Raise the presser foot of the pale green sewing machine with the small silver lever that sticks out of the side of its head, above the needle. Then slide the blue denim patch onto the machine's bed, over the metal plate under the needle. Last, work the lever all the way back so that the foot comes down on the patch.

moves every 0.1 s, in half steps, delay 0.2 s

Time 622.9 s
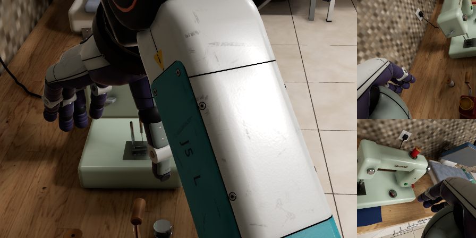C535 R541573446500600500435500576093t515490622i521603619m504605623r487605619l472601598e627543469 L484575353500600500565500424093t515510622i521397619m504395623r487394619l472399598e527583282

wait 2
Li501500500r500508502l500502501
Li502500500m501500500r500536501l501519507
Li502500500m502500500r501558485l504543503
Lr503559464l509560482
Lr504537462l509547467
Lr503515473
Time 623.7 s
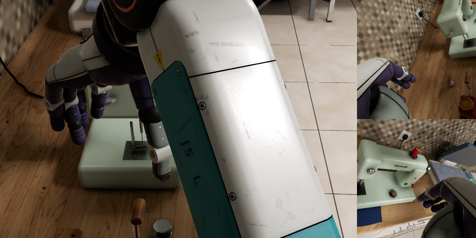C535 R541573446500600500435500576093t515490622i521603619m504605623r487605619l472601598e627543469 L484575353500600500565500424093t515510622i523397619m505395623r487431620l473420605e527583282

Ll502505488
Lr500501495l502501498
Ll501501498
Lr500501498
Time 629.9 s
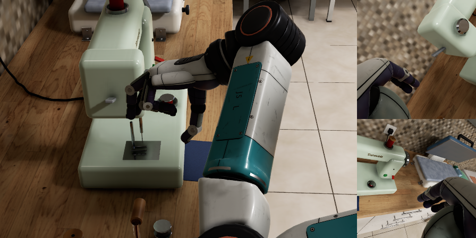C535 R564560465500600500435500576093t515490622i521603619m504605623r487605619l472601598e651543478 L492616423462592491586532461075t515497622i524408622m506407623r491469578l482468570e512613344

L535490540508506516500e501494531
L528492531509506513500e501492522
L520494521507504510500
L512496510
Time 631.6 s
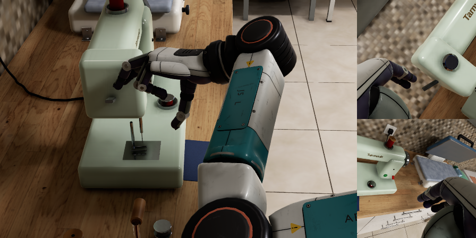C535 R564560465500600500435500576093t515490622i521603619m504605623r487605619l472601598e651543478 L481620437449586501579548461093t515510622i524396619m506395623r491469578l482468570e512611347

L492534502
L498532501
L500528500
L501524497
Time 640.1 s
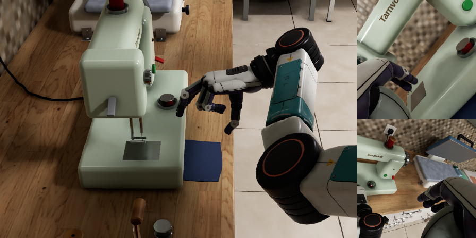C535 R564560465500600500435500576093t515490622i521603619m504605623r487605619l472601598e651542478 L507651469454587483589544487087t515504622i523401620m506401623r491469578l482468570e539624391

L464526505502506529500
L466528504502506524500
L470530503501504515500
L473530501e502500504
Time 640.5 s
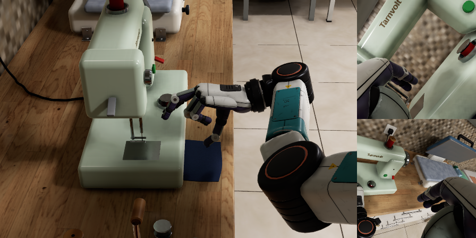C535 R564560465500600500435500576093t515490622i521603619m504605623r487605619l472601598e651542478 L498657470435575486576563483087t515504622i523401620m506401623r491469578l482468570e540626390

L479526500501500502500
L487520500
L496516500
L499508498
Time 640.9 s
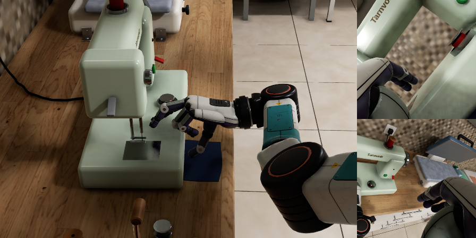C535 R564560465500600500435500576093t515490622i521603619m504605623r487605619l472601598e651543478 L493663471431571487572567483087t515504622i523401620m506401623r491469578l482468570e541627391

hold
L498506496
hold
Lt502503500
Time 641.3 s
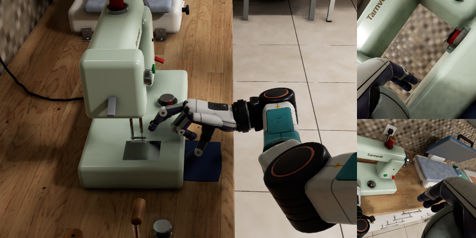C535 R564560465500600500435500576093t515490622i521603619m504605623r487605619l472601598e651543478 L493664471432572488573566483085t514502622i523401620m506401623r491469578l482468570e541627392

Lt502504500
Lt502505500
hold
Lt503506499
hold
Lt503506499
L502506499t503507499
L507506501
L517504507499500503500
L528504510500502504500t504505499i500503501m500502500
L534504513t504508499i500501501m501500500
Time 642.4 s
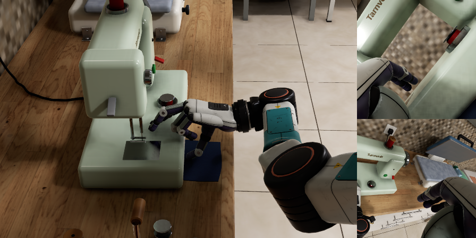C535 R564560465500600500435500576093t515490622i521603619m504605623r487605619l472601598e651543478 L493664471431572487573567483085t514501622i523401620m506401623r491469578l482468570e542627392

L537504514502500504500t504506499i500502501m500502500
L536504512
L536506512499500503500i500499500m500501500
L536506512t501500500i500502501m500503500
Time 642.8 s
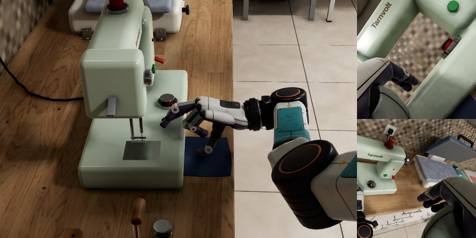C535 R564560465500600500435500576093t515490622i521603619m504605623r487605619l472601598e651543478 L499664474429570489571569483083t515501622i523403621m506402623r491469578l482468570e545628394

L536506512t500497501
L532506510t501484500i500509502m500509500r500501496l501500498
L530506509499500498500t502471497i499517502m500517499l501501496
L524504507499498494500t500505499i500501500m500501500r500500501l500499501
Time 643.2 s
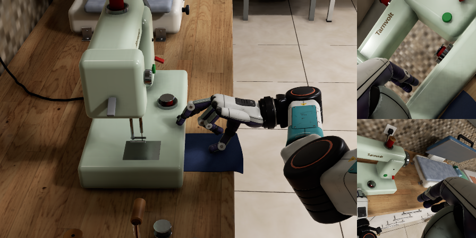C535 R564560465500600500435500576093t515490622i521603619m504605623r487605619l472601598e651543478 L508665477429569488570569482074t515495623i523406622m506406623r491469578l482468570e551629398

L516504505502498490500t499511500i501498500m500498500r500499502l500499503
L507504501500498487500t499512500i501498499m500498500
L501504497499496485500t500495499i500506500m500509499r500500498l501500499
L499506498500496484500t500504500i500501500m500501500r500500499l501500500
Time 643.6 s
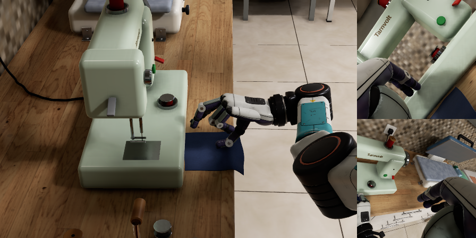C535 R564560465500600500435500576093t515490622i521603619m504605623r487605619l472601598e651543478 L512666479433573488574565483063t515489622i524411623m506412623r491469578l482468570e553629400

L499506498500496484500t500502500i500502500m500501500l500500501
L499506498500496482500t500500501i500504500m500502500r500500501
L499508498499496480500i500506500
L499508498498496479500t500500501i500506500m500505500
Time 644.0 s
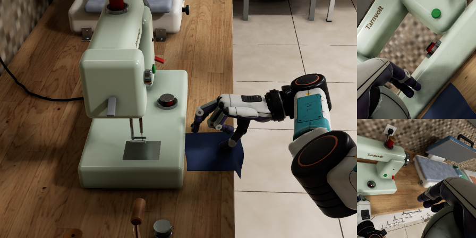C535 R564560465500600500435500576093t515490622i521603619m504605623r487605619l472601598e651543478 L512668478441580486581557485056t515487621i524414623m506415623r491468578l482468570e553628400

L498508496498496476500t501500500m500504500
L498510496499494473500i500504500m500504500e490488503
L499510498498494471500t500502500i500504500m500504500
L497508499499494473500t500503501m500504500
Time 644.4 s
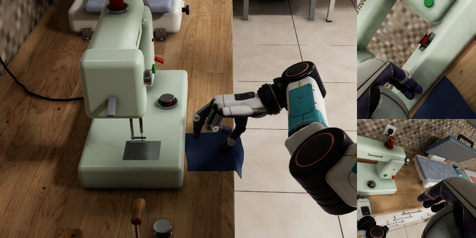C535 R564560465500600500435500576093t515490622i521603619m504605623r487605619l472601598e651543478 L512670478458589483591541487042t515479621i524422623m506422623r491468579l482468571e551626400

L499508498499494473500t500503501i500502500
L501508497498496479500t501500501i500502500m500502500r500500499
L501506497500498487500t501494499i500506499m500505499r500501496l501500497
Lt500505502i501500500m501500500r500500499l501500500
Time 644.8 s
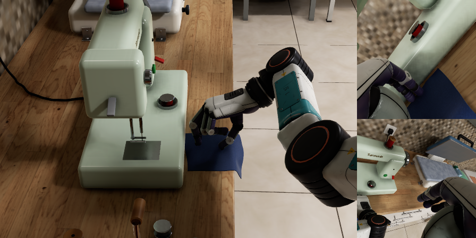C535 R564560465500600500435500576093t515490622i521603619m504605623r487605619l472601598e651543478 L512671477475595481597523491035t515475620i524425623m506426623r491468579l482468571e550624401

L499504498499500498500t501508502i500498500m500499500
Lt501510503r500500501
Lt501511502
Lt501511502
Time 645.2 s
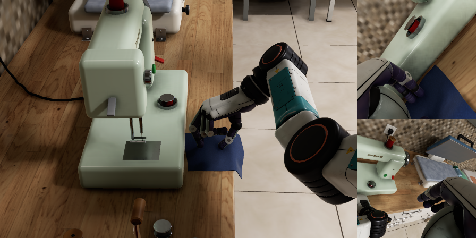C535 R564560465500600500435500576093t515490622i521603619m504605623r487605619l472601598e651543478 L513671477482596480598517492031t515473620i524427623m506427622r492468578l482468570e550623402

L501504497501500497500t501512502l500499501
L499506498502498495500t501513502
L499508498503498489500t501512502
L498510496505496484500
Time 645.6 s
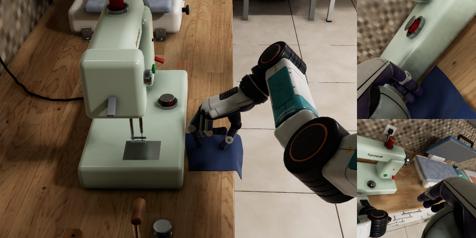C535 R564560465500600500435500576093t515490622i521603619m504605623r487605619l472601598e651543478 L513671477483597481598516492035t515476621i524426623m506426622r492469578l482468570e550623401

L498510496504496482500t501511502
L501510497503498485500
L508508498502500487500t502509502
L515506499503500489500i500499500m500499500
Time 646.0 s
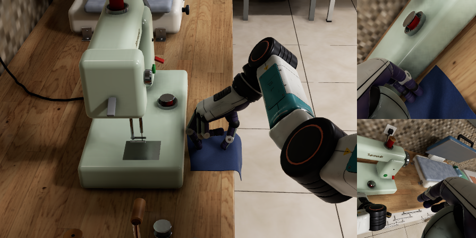C535 R564560465500600500435500576093t515490622i521603619m504605623r487605619l472601598e651543478 L512672477494598484600505495038t514480622i524426623m506426622r492469578l482468571e549623401

L521504500503502489500t501493499i500502500m500502500r500500499l501500499
L523504501502502487500t501481496i500507500m500505499r500501496l501501497
L519502501501502488500t501474493i499511499m500509498l501501496
L516502500t499501500i501500500m500498501r500500501l500500502
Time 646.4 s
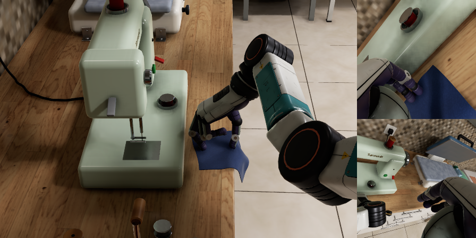C535 R564560465500600500435500576093t515490622i521603619m504605623r487605619l472601598e651543478 L515672478503599486600496494045t516485623i523424623m506426622r492469578l482468570e548623400

L507494501497500499500i501496500l500499502
L499486498493498504500i501493501
L487482498491498509500l500499501
L476484497490498512500i500499500m500499500
